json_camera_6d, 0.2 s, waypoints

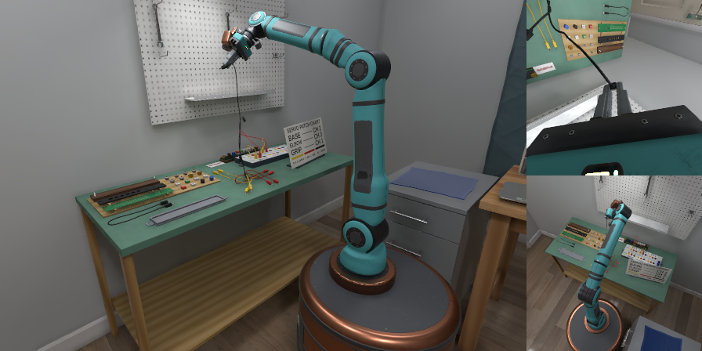R -157 -478 1303, -65 76 -2, -31 -30 -90, 10. Base. Camera 1252, -2 -94 -34
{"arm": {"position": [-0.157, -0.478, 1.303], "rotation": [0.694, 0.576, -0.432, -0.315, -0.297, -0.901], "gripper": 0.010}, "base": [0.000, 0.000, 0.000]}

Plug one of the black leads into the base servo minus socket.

{"arm": {"position": [-0.143, -0.540, 1.297], "rotation": [0.633, 0.510, -0.583, -0.447, -0.374, -0.812], "gripper": 0.007}, "base": [0.000, 0.000, 0.000]}
